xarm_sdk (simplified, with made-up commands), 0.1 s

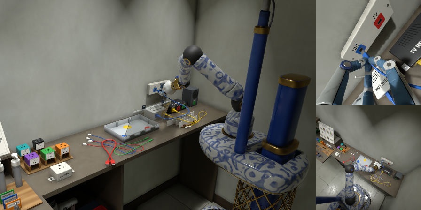R 684 -9 964, 86 -6 -50, -51 -12 -85, 0, tips 0 -8 146, 8 4 147, -6 3 148. Base. Camera -658 1169 1556, 71 -61 -36, -64 -77 5
arm.set_servo_cartesian([683.5, -8.7, 964.1, -120.5, -7.7, -89.4])
arm.set_gripper_position(0)
arm.move_thumb(0.0, -7.6, 146.2)
arm.move_index(8.1, 3.9, 146.9)
arm.move_middle(-6.2, 2.8, 147.7)
base.move(0.0, 0.0, 0.0)

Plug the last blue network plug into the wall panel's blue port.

arm.set_servo_cartesian([689.6, -8.1, 967.8, -120.3, -8.2, -91.9])
arm.move_thumb(0.0, -5.7, 145.2)
arm.move_index(3.0, 1.8, 143.9)
arm.move_middle(0.8, -0.2, 143.7)
base.move(0.2, 0.0, 0.0)
